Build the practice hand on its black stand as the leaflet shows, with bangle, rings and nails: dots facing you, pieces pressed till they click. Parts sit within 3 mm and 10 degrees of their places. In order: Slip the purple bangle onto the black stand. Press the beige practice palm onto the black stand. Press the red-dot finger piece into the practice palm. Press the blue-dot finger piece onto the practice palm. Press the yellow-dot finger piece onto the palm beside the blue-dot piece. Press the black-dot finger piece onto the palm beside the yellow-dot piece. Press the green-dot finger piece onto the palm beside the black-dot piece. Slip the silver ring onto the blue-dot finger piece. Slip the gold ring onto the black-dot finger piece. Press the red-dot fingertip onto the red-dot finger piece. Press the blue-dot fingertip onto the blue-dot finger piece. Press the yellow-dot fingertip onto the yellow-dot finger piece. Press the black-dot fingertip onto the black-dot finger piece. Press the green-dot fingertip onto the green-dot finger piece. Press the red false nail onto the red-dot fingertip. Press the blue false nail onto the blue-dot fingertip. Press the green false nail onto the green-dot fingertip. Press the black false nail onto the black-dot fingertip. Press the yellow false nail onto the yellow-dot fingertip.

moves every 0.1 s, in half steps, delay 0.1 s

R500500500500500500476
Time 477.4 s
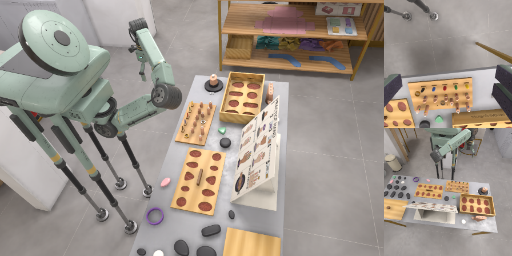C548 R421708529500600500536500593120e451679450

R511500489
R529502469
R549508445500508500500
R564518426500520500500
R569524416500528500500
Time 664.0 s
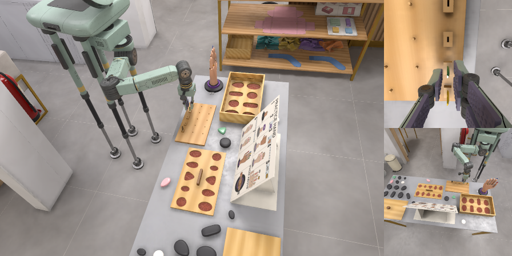C548 R464765522501600500403501526016e375712508

hold
R500500500500500500484
hold
R500498500
hold
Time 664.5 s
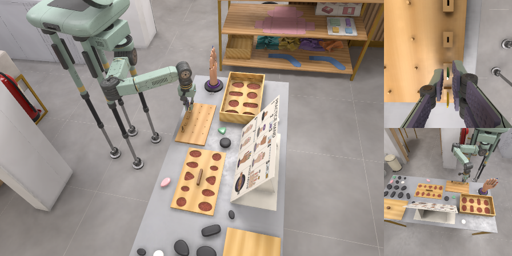C548 R464765522501600500403501526010e375712508

hold
hold
hold
hold
hold
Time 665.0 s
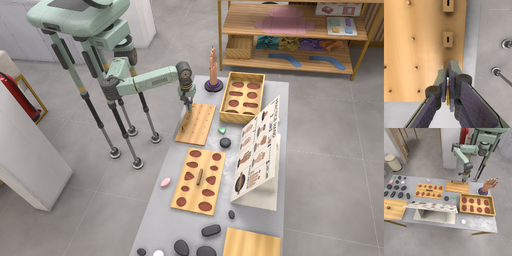C548 R464765522501600500403501526002e375712508

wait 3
R500478502
R503452504
R513430518
R523424534500500502500
R536418550
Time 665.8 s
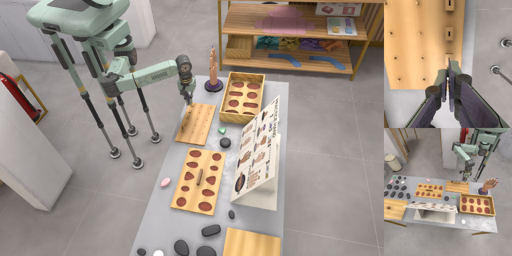C548 R466755525501600500403501526002e376708509

R542414559500498502500e560460517
R544412563e565458522
R544414563
R544414563500500502500
R544414563502498502500
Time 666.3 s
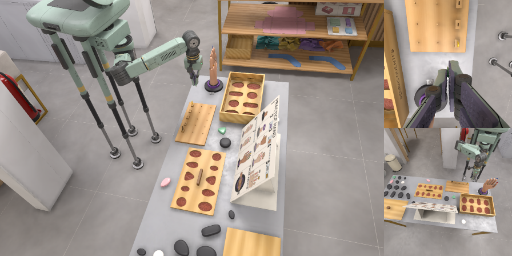C548 R477732540499600500403499525002e391696515

R544414563502498502500
R542414563
R542416561
R542422559498500502500
R539438556
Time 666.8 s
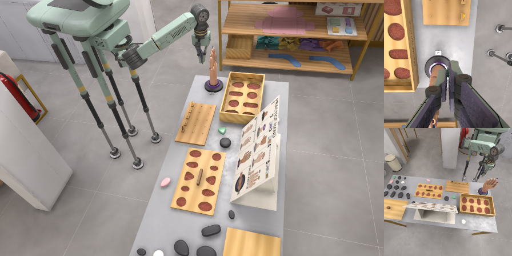C548 R488710557498600501403498524002e408683527

R535464548500498500500
R528502540
R522532532
R514548520
R505544505
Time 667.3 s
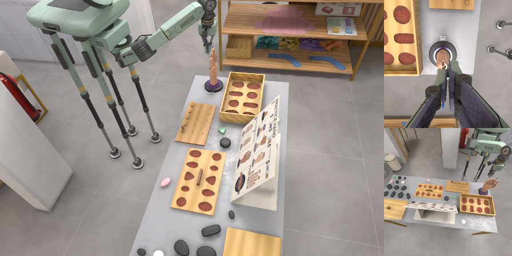C548 R495707568497600501403497524002e419679536

R500528498
hold
hold
hold
R506500499
R509500496498502500500
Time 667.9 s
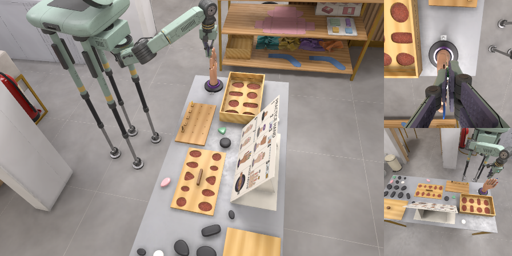C548 R496712568497600501403497524002e419681534

R509500496
R504500499
hold
R500504500e503508495
R500508500
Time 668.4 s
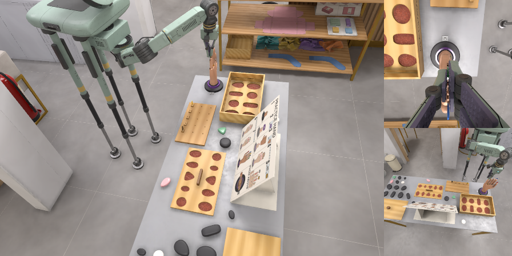C548 R497712568497600500403497524002e420681535

R500512500
R500516500
R500518500
R500520500
R500520500
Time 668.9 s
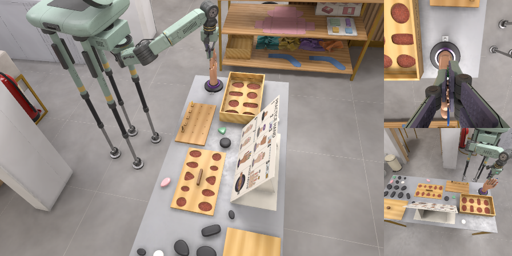C548 R497715568497600500403497524002e420683534

hold
hold
R502510500
R502504500
R502498500
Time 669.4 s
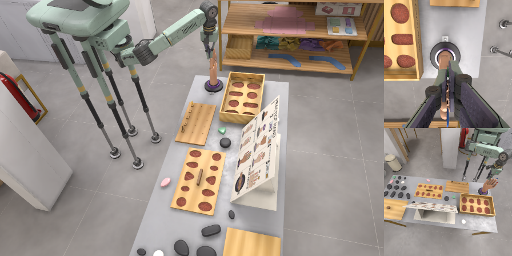C548 R497715568498600500403498525002e420683534

R500494500
R500494500
hold
hold
R500500500
hold
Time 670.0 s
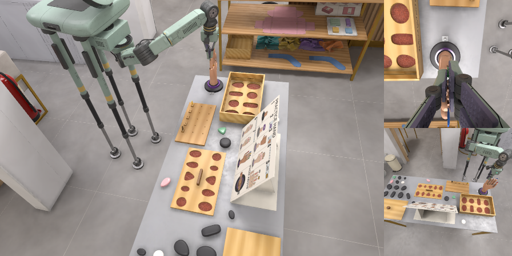C548 R497715568497600500403497524002e420683534

hold
hold
R498500500500500500510
R498500500500500500507
R500500500
hold
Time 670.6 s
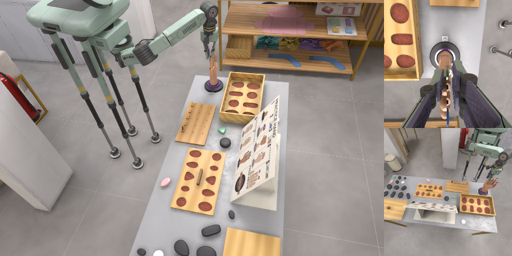C548 R497715568497600500403497524013e420683534

R500492500
R500470500
R499452494
R493448483
R484462466500500500503
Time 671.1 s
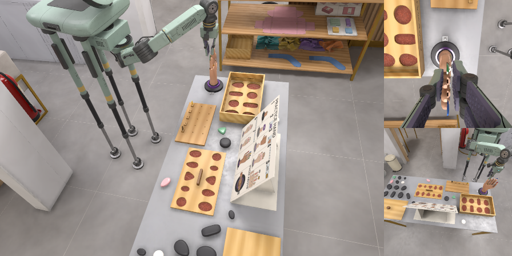C548 R497709567497600500403497525013e420681536

R475490452
R466518439
R462542426
R456554417
R455558413500502498500
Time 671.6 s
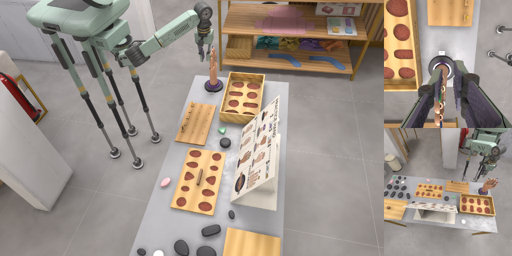C548 R489711552497600500403498525016e411681529

R455556413e436542451
R456556415
R456556415
R456558415500502500500
R456556415
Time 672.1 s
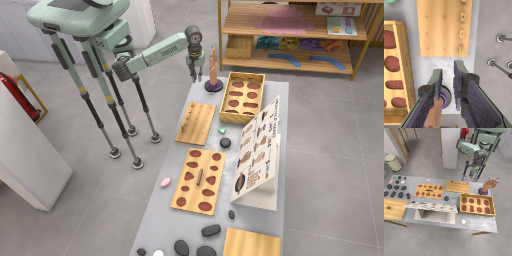C548 R477726529499600500403499525016e395691517

R453558413500502498500
R456558415
R456558415
R456556415
R456556415e450512495
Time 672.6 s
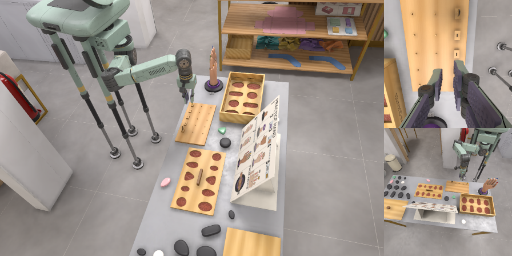C548 R467739509500600500404500526016e379701511

R456558417500502498500e453510497
R460560426
R469558445
R483554464
R493540483
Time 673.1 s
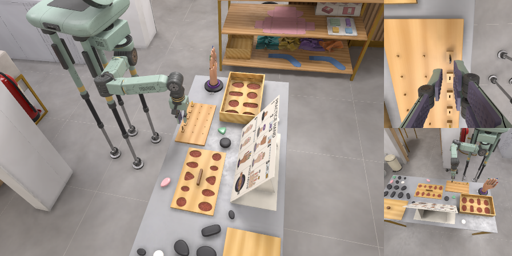C548 R456756489501600501404500527016e369707509

R497520496
hold
R500500500
hold
R500504500
R498514502500498500500
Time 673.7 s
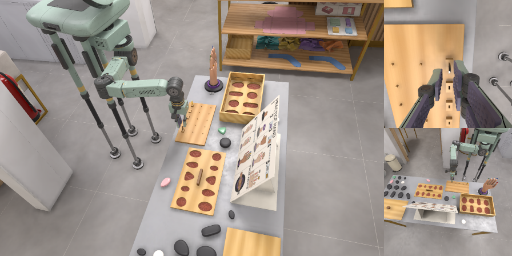C548 R455760487501600500404501527016e368709509

R496524503
R496528501500498500500
R498520500
R500510500
hold
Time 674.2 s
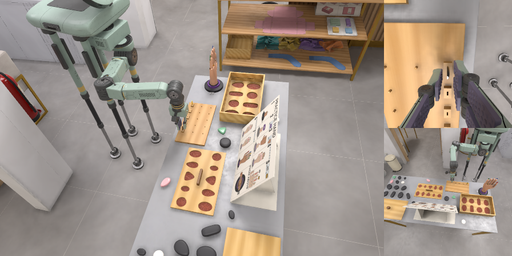C548 R455765488501600500403500526016e367711509

hold
R500500500500500500484
hold
hold
hold
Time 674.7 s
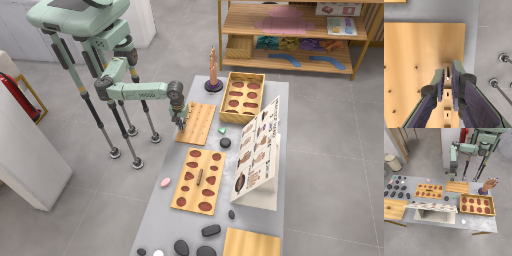C548 R455766488501600500403501526007e367712509

hold
hold
hold
hold
hold
hold
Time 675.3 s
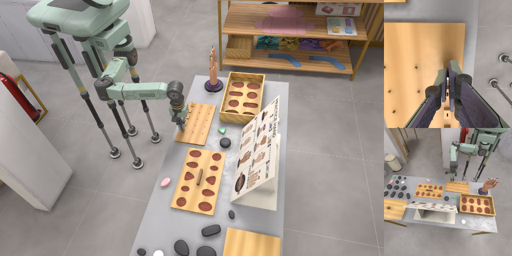C548 R455766488501600500403500526002e367712509

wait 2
R500476500
R503452504
R509434517
R517434536
R529436560
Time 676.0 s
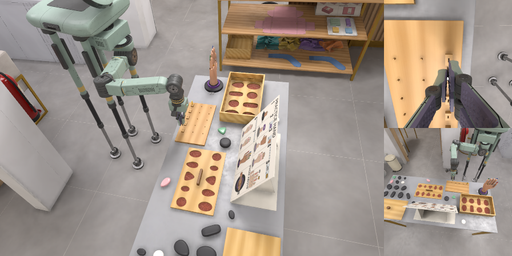C548 R456756490501600500403501526002e368708509

R539438576500500502500
R543438588
R543438588
R542440586500498502500e547468514
R543438588
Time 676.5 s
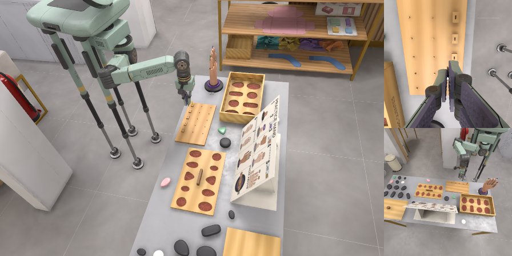C548 R466739510500600500403500526002e376697512

R542442586
R542440586
R543438588502500502500
R542440586
R545440587
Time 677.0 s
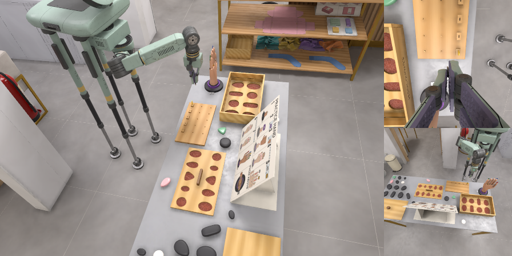C548 R476725530499600500403499525002e390687518

R542440586500498500500
R542440586
R542440586
R543440588e567472553
R540444584500500502500e569484552
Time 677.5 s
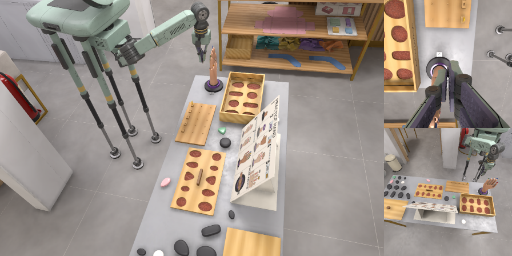C548 R488708555498600500403498524002e406677529

R536456575e564492547
R532472563e552498539
R525504548
R516532534
R510546519
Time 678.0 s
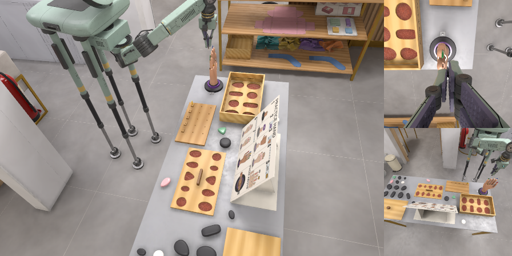C548 R496701572497600500403497524002e421675540

R503544508
R500528500
R500510498
hold
hold
